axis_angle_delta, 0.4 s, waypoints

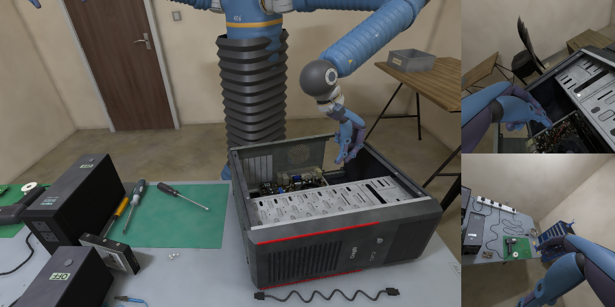R 870 12 627, 0 0 -100, 100 0 0, 116, tips 15 -27 139, 23 111 142, 6 111 142, -11 112 137. L 492 845 188, 19 7 -98, 87 -47 14, 1, tips 17 -30 144, 16 -56 143, 6 -35 81, -9 -31 70. Camera 1057 1096 598, -50 -67 -55, -76 64 -9

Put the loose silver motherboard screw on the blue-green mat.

right position: 0.0 -0.1 0.0
left position: 0.7 2.5 -10.5; rotation: 0.51 -0.12 -0.85 0.2; gripper: 0.0; thumb: -0.1 0.2 -0.1; index: 0.0 0.0 0.0; middle: 0.0 0.1 0.1; ring: 0.0 0.0 0.0
